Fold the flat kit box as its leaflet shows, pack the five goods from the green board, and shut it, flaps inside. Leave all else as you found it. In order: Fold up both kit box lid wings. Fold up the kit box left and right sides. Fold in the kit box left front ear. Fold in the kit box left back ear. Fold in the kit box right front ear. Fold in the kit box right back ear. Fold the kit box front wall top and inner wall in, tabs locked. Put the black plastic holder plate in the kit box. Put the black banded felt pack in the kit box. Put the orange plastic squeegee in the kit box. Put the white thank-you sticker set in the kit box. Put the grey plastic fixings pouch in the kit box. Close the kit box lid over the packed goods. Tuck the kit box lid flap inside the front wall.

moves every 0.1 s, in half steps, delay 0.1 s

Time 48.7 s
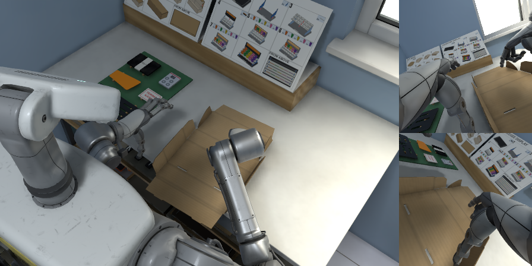C551 R530747434494600501508499600104t507472625i521632623m505579617r486556605e542733329 L471738449550583522454548425104t506539615i525357612m506357612r489357608e383745359

Ri504510489m502558499r501580508
Ri501505494r503544490
Rm500513494r503516491
Ri500501499r502510494
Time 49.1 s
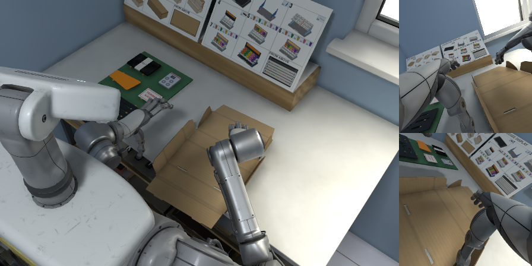C551 R530747434494600501508499600104t506461615i525642612m507638615r487637612e542733329 L471738449550583522454548425104t506539615i525357612m506357612r489357608e383745359

R498504500i500498501m500502499r502502500 L498504498t500498501i500504504m500504504r500503504
R498514498t499504503i500497502m500498503 L498514498t499496503i500503502m500502501r500504504e488498500
R498522498t500501500i500499501m500500501r500500501 L498520498t500499500m500501501r500501501e481496503
R498524498t500504503i500497504m500497503r500498502 L498522498t500497502i500504503m500503503r500502502e479496504
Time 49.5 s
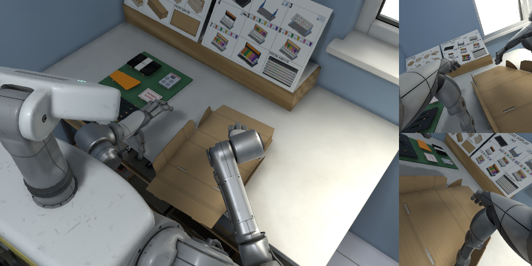C551 R529750434494600501508499600104t506463616i525640613m506640615r489640611e542733328 L471741449550583522454548425104t506536617i524361614m506360614r489360611e381744359

R498524500t501505504i500494507m500495505r500495505 L498522498t500495504i500504504m500504505r500505505e479496504
R498524498t500505505i500495505 L500522498t500495505i500504504m500505505e481496507
R496524497t500506507i500494505m500494506r500494506 L500522498t500496505i500505505m500506505r500505505e481496507
R496526497t500502504i500494505m500495505r500495504 L498522498t500497504m500506505r500505504e483496505
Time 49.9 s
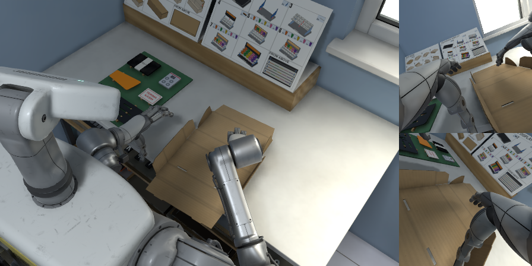C551 R529755434494600501508499600104t506469623i525634620m506635620r489634617e540735326 L471745449550583522454548425104t506531622i524366619m506365620r489365617e376743359

R498526498t501505503i500491507m500493506r500494504 L498522498t500495504i500506506m500508506r500506504e486498502
R498524498t500502499i500494504m500494504r500494504 L499522496i500505504r500506504e492498499
R498526498t500503500i500494504m500494504r500495504 L508524491t500496501i500506504m500505504r500505504e501500496
R498532498t500502500m500495503r500496503 L523524484i501506504m500504503r500504503e509502495
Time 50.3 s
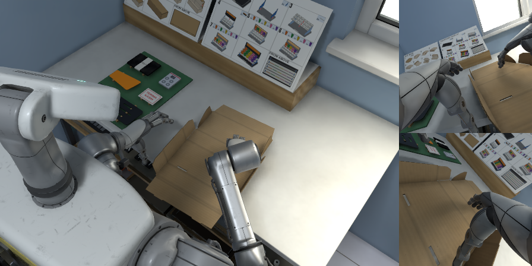C551 R529761434494600501508499600104t507475627i524626626m506627627r489627622e539736325 L472750448550583522454548425104t507526626i524373625m506373627r489372622e374743359

R498528498500502500500r500497503 L539518474r500503503e514504500
R500514498t500502500 L548508470t500499500e515504509
Rt500506502i500496501m500497501 L554502471502502500500t500497500i500501500e517506519
Rt499513505i500492503m500495502 L558498480502502502500t500497501i500502501m500501500e521506532
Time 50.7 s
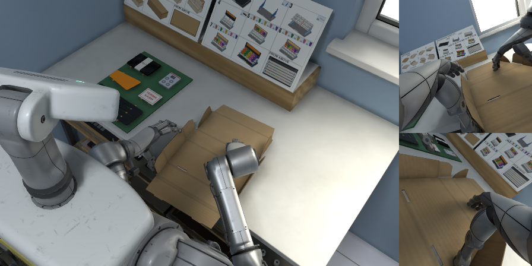C551 R529764434494600502509498600104t507478627i524622628m507625628r489624625e538736324 L481753443550583523454548425104t507523626i525377628m506376629r489375625e377744360

Rt499516505i500491503m500494502 L560498492504500503500t499492503i499505502m500503501e524506549
Rt499515505 L560498504504500503500t500499500i500499500m501500500e527506557
Rt499514504 L556500518503500505500t500499500m500499500e532506564
Rt499512504 L551498531505500507500e538504563
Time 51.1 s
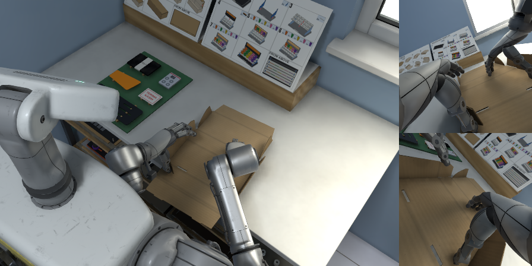C551 R529764434494600501509499600104t508482628i524615631m507624628r489624625e538736324 L493753443548584524452548427104t508521627i525377629m507377629r489375625e383745371

Rt499511503i500499501 L542498542510500512500
Rt499511503 L532498548517500517500
Rt499511503 L517498552519500520500
Rt499509502i500501499m499496501 L501498553514500515500
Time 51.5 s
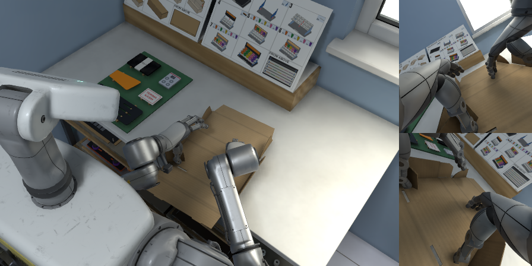C551 R529764434494600501509499600104t508483629i524615632m507623629r489624625e538736324 L499753453538586533447550431104t508521627i525377629m506377629r489375625e391745382

Rt499506501i500503499m499498501 L491498543508500510500
Rt499504501i500504499 L492498521
Rt499502501i500504499m499499501
Rt499501500i500503499
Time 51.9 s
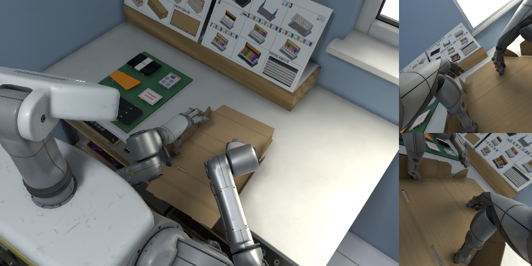C551 R529764434494600501509499600104t508482629i525619630m507623628r489624625e538736324 L498753459535587536445550433104t508521627i525377629m506377629r489375625e391744386

Rm500500501
Rt500500499i500502499
Rt500499500
hold
Rt500499500
Ri500501500 Lt500501500
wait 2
L503498470495500495500
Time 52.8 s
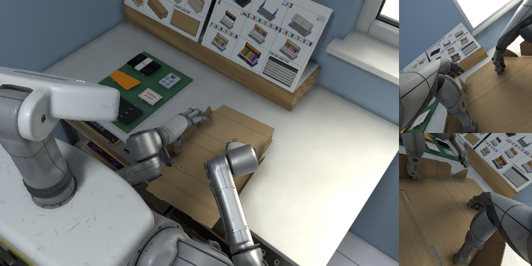C551 R529764434495600502509498600104t508481628i525623629m507622629r489624625e538736324 L498753459535587536445550433104t507521627i525377629m506377629r489375625e391744386

L504498442492500488500
L492490432490500486500
L476478439490500488500e468502460
L469454454492502490500
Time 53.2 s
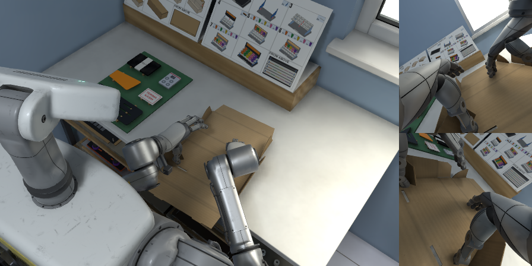C551 R529764434494600502509498600104t508481628i525623629m507623629r489624625e538736324 L497751446542586530449550430104t507521627i525377629m506377629r489375625e388745376

L472434475493502495500
L476436500489502504500
L480454521481502515500
L482476535474504522500
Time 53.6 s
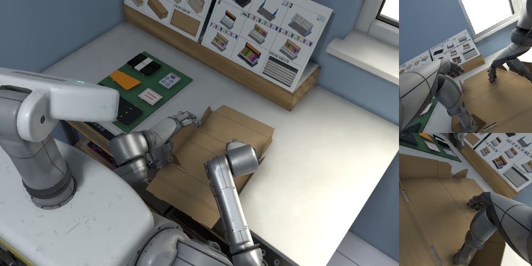C551 R529764434495600502509498600104t508481628i525623629m507623629r489624625e538736324 L491740445540589522447543426104t507521627i525377628m506377629r489375625e385744384

L480490543470506523500
L480496543467506525500
L480496543467506525500
L480496543469506525500
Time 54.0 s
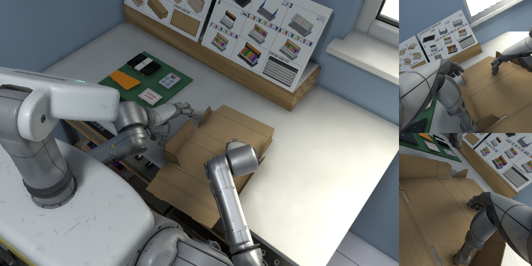C551 R529764434495600502509498600104t508481628i525623629m507622629r489624625e538736324 L487739453525597500439516422104t507521627i525377628m506377629r489375625e388738404

L478498545469506525500
L480500543467506525500
L480500543467506525500
L480500543469506525500
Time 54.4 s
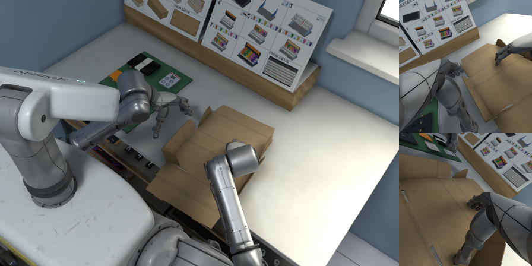C551 R529764434495600502509498600104t508481628i525623629m507622629r489624625e538736324 L482740461507597477435487425104t507521627i525377628m506377629r489375625e393731420

L480500545469506525500
L482500544469506525500e520446570
L483506540472506522500e506438572
L490536525481504515500e497464540
